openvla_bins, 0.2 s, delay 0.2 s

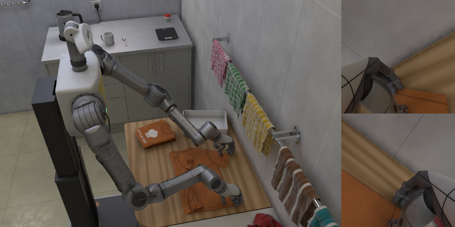R 288 430 1635, 2 78 63, 98 -13 13, 34, tips 14 26 134, 25 75 136, 6 76 135, -11 76 131. L 311 228 1881, 3 77 63, -94 24 -25, 32, tips 15 -27 134, 25 -75 135, 6 -75 135, -11 -75 131. Base. Camera 1400, -3 -77 -63

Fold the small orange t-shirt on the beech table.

128 130 129 128 128 128 84 128 128 128 128 128 128 128 128 128 128 128 128 128 129 130 128 128 128 79 128 128 128 128 128 128 128 128 128 128 128 128 128 128 128
